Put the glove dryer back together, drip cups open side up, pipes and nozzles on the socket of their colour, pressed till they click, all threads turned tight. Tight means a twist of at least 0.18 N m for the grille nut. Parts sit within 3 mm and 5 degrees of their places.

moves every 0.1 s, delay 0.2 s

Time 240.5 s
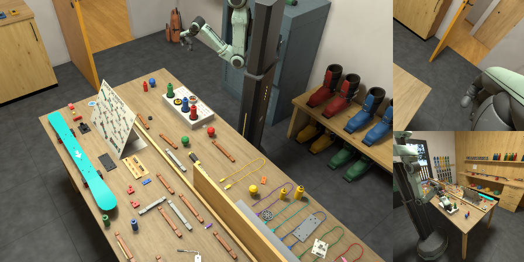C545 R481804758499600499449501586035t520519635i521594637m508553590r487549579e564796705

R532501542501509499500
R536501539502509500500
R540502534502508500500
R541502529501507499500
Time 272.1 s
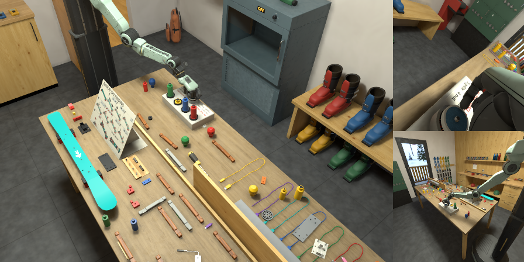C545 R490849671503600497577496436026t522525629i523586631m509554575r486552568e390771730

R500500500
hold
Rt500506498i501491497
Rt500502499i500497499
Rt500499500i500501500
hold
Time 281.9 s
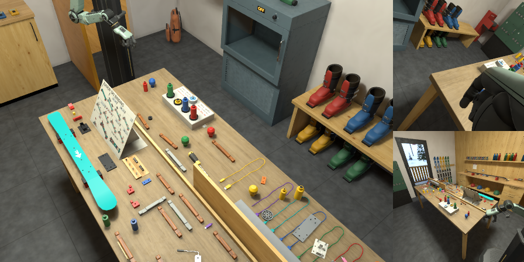C545 R370825793500600500590500457040t519515641i519597642m508552590r486549580e270789845

hold
hold
B500500500
B499500499
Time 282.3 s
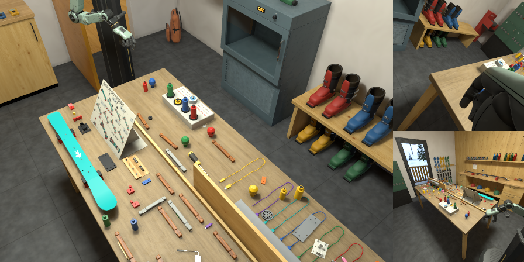C545 R370825793500600500590500456040t519515641i519597642m508552590r486549580e270789846

B497500496
B494500493
B491500490
B488500488
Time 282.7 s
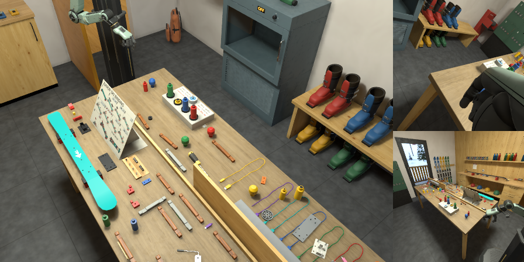C545 R370825793500600500589500455040t519515641i519597642m508552590r486549580e271789847

B486500485
B484500483
B482500479
B479500476
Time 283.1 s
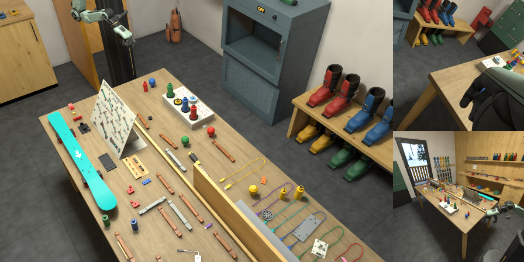C545 R370825795500600500587500451040t519515641i519597642m508552590r486549580e274789855

B477500473
B475501469
R500500500 B472501466
B470501465
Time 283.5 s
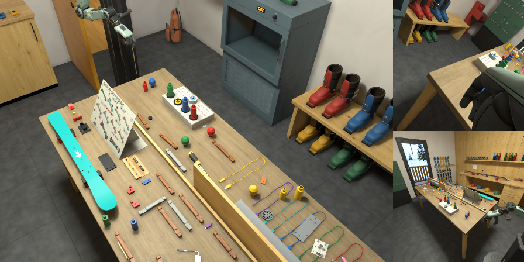C545 R370825799500600500582500443040t519515641i519597642m508552590r486549580e280789867

B468501462
B466501458
B463501456
B462501453
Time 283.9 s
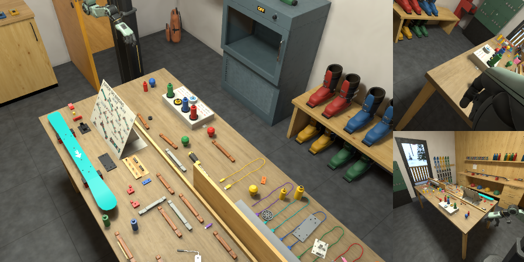C545 R372825805500600500574500433040t519515641i519597642m508552590r486549580e291789884

B460502449
B458502447
B456502447
B455502444
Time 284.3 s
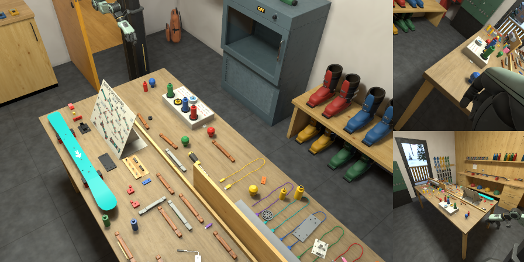C545 R374825813500600500562500421040t519515641i519597642m508552590r486549580e306789902

B454503441
B452503440
B451503440
B449503438
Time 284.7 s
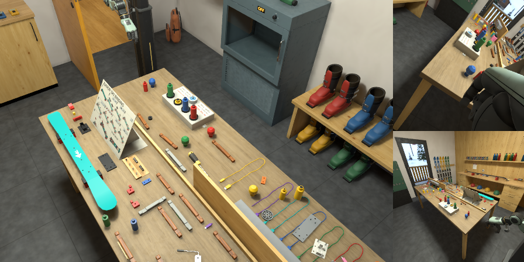C545 R378825819500600500548500412040t519515641i519597642m508552590r486549580e328789920

B448503436
B447504435
R500500500 B447504434
B446504435
